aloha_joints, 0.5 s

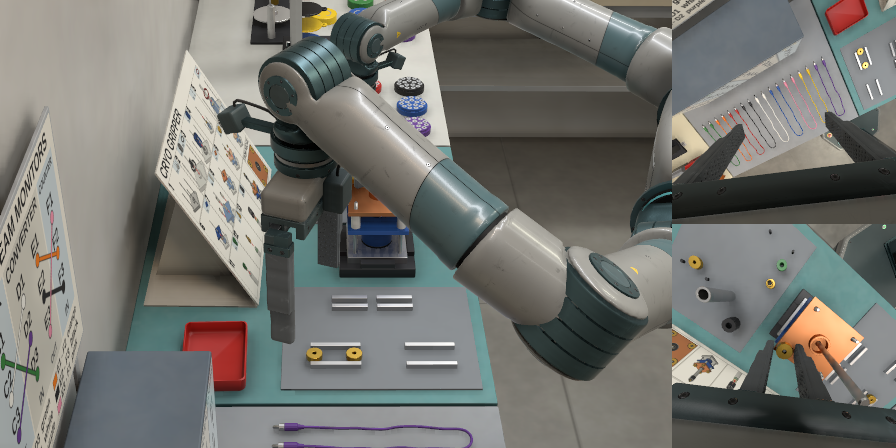R joints 98 27 -92 96 -83 91 -161, 620 -103 926, 0 0 -100, -76 65 0, 32. L joints 162 65 -134 87 -65 116 -163, 452 560 1211, 0 0 -100, 0 -100 0, 128. Torso joints 610. Base. Camera 105 1450 1979, 27 -77 -58, -94 -34 1
[2.834, 1.126, -2.335, 1.515, -1.128, 2.018, -2.847, 1.00, 1.710, 0.473, -1.610, 1.670, -1.447, 1.584, -2.813, 0.25, 0.610, 0.000, 0.000, 0.000]

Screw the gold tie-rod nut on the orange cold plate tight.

[2.834, 1.126, -2.335, 1.515, -1.128, 2.018, -2.848, 1.00, 1.710, 0.470, -1.610, 1.668, -1.446, 1.585, -2.815, 0.10, 0.610, 0.000, 0.000, 0.000]
